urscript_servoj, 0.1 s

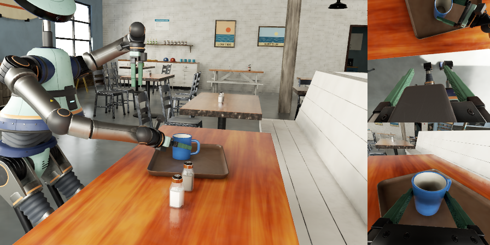R joints 57 23 -73 63 -54 24 -71, 621 11 60, 46 82 -35, 87 -49 0, 80. L joints 121 30 -94 98 118 -97 69, 398 105 300, 0 0 -100, 0 -100 0, 80. Torso joints 284. Camera 882 -1326 439, -18 96 -20, 98 19 3
servoj([0.9895, 0.4087, -1.2663, 1.0992, -0.9411, 0.4173, -1.2352]) # right
rq_move(0) # right
servoj([2.1037, 0.5223, -1.6483, 1.7120, 2.0548, -1.6925, 1.2030]) # left
rq_move(0) # left
set_torso([0.284])

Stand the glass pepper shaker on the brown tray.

servoj([1.0195, 0.5323, -1.3082, 1.2563, -0.9563, 0.3895, -1.1454]) # right
